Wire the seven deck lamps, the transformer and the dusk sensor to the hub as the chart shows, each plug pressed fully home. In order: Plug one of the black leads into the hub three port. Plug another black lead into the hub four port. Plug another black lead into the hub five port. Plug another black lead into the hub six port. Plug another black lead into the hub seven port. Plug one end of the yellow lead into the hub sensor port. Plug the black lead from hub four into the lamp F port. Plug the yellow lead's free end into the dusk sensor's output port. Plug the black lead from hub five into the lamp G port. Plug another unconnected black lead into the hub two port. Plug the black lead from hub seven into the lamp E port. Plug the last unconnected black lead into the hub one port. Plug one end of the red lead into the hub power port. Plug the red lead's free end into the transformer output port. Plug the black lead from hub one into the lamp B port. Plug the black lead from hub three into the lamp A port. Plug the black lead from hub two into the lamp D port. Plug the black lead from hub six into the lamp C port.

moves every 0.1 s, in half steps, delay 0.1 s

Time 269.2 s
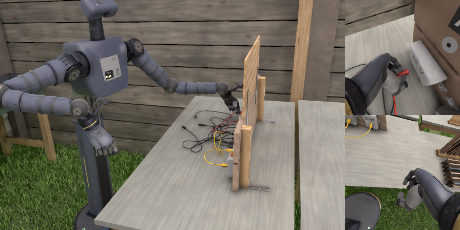C522 R428660547497591542573530439014t518527606i517567608m506543574r490540566l479539560e332595546 L597696714535589472468483407003t518467607i519443607m506455562r490457556l478458550e494649725

L515498495
L512500495
L510500494
L510500494t501487493i502510495m500500501
L514500492t501485491i502512494
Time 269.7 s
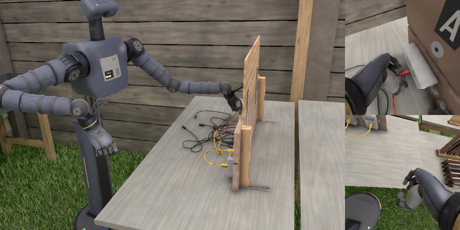C522 R428660547498591542573530439014t518527606i517567608m506543574r490540566l479539560e332595546 L601696713535590472468483407003t518467607i519443607m506455562r490457556l478458550e497646722

L517500491498500499500t502483490i503513492
L518498490t503481489i503516491
L517496487t504481489i502518488
L517498487t505479488i504519487
L519498488
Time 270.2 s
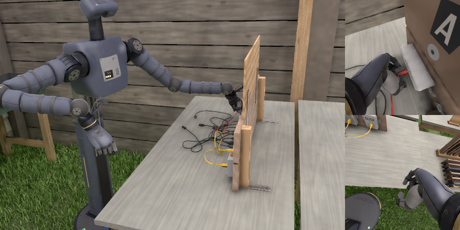C522 R428660548498591542574530439014t518527606i517567608m506543574r490540566l479539560e332595546 L603696712535589472469483407002t515465605i518443608m506455563r490457556l478458550e499645720

Li504520487
hold
hold
L505498496t503489495i502511494
L500500500t501500500i500501500
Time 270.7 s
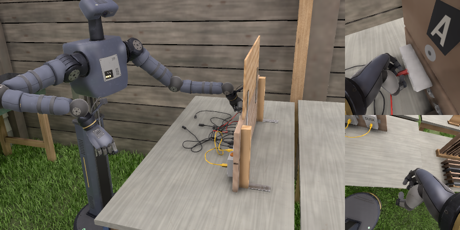C522 R428660548498591542574530439014t518527606i517567608m506543574r490540566l479539560e332595546 L604696712535589472469483407001t515465605i518442608m506455563r490457556l478458550e500644719

L500502500t500502500i500499500
Lt499503501i500498500
Lt499504501i500497499
R502500501 L501500503t500507500i499492499m500501503r500501502l500501501
L497494505t501507500i499492499m500501506r500503503l501502505
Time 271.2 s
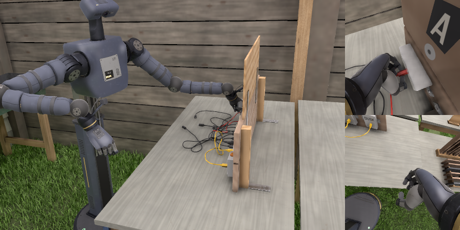C522 R428660547498591542573530439014t518527606i517567608m506543574r490540566l479539560e331595546 L604696712535589471468483407007t514469606i518439608m506455563r490457556l478458550e499645720

L491486507t502503500i499495500r500502506l500501504
L485476510499502502500t502500500m500500506r500501504l501502504
L477466514495508504500t502499500m500500505r500500503l501501504
L462460524489522510500i500501500m500501505r500500502l501501504e476500565
L446460536484536516500r500500502l500500504
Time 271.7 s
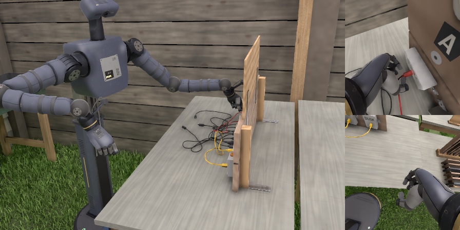C522 R428660547497591542573530439014t518527606i517567608m506543574r490540566l479539560e332595546 L599690714532589467464480409014t517473606i517432607m506456572r490460562l479461557e497646725

L428466543481550521500r500500502l500500502
L416476548482558522500r500500502
L408484550487560518500r500500502
L405490550490560513500r500500502
L402498551496558507500
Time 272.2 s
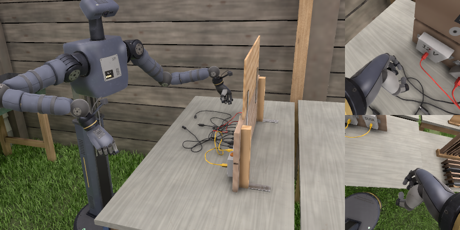C522 R428660547497591542573530439014t518527606i517567608m506543574r490540566l479539560e332595545 L576683725496586449432460439013t517473606i517433607m506457574r490460565l479461559e484644748

L402502551498556499500
L400508550500554493500
L400516547499552486500
L402526544495548476500
L407536540492546470500
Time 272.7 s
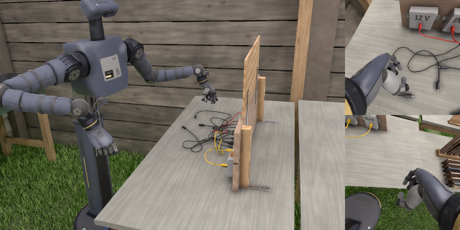C522 R428660547497591542573530439014t518527606i517567608m506543574r490540566l479539560e332595545 L552685737478587455410464476013t517473606i517433607m506457574r490460566l479461559e461643764

L420552529488542465500
L438562519485536463500
L460556509486526469500
L478544501489518479500
L492524498494510490500
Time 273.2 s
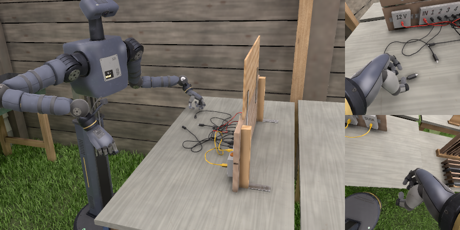C522 R428660547497591542573530439014t518527606i517567608m506543574r490540566l479539560e332595545 L532699744490587452401496513013t517473606i517433607m506457574r490460566l479461559e436649760

hold
hold
hold
L498516480502496501500
L494532464501492503500
L493536468
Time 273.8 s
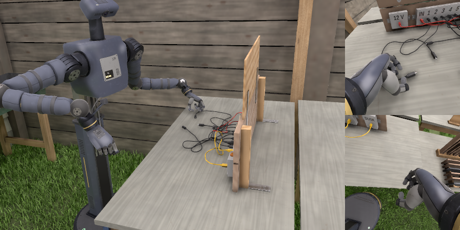C522 R428660547497591542573530439014t518527606i517567608m506543574r490540566l479539560e332595545 L532701743491587451401499516013t517473606i517433607m506457574r490460566l479461559e435651758

L498530485500496500500
L499524495
L500520500
hold
R500500500 L497510501
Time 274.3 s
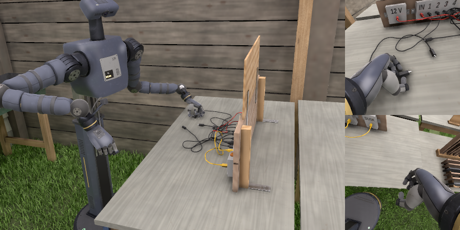C522 R428660547498591542573530439014t518527606i517567608m506543574r490540566l479539560e332595545 L531709738493587451401498512013t518473606i518434606m506457574r490460566l479461559e434654754

Li499499502
Lt499500501
Lt500496501i500502502
Li500504502
Lt500495500i500504501
